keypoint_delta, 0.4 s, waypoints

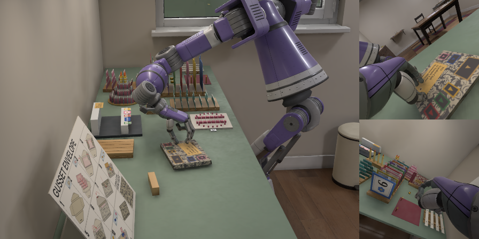R 242 448 2365, -10 99 -10, -99 -10 1, 0, tips 33 78 94, 29 110 121, 5 40 64, -10 38 59. L 2 692 1514, 17 98 -5, -98 17 6, 23, tips 15 -28 124, 24 -66 125, 6 -67 125, -10 -40 66. Base. Camera 730, 0 37 93, 100 1 0

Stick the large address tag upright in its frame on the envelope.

R500500500t500500501i500501500m500500500r500500500 L501500501496501500505499499t501500500i500500500m500500500r500500500 B500500500
